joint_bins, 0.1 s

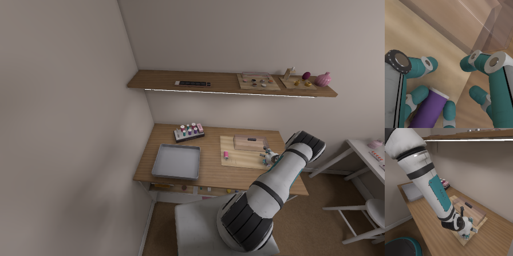R joints 61 75 81 -70 -23 137, 470 -549 848, 56 -26 -78, -52 -85 -9, 57, tips 0 -36 147, 34 -11 147, 22 30 147, -21 30 147, -34 -12 146. Torso joints 876. Base. Camera 20 168 1823, 67 -13 -73, -19 -98 0

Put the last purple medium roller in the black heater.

128 128 128 128 128 127 78 128 129 128 126 129 128 127 126 128 129 127 128 130 129 128 128 128 128 128
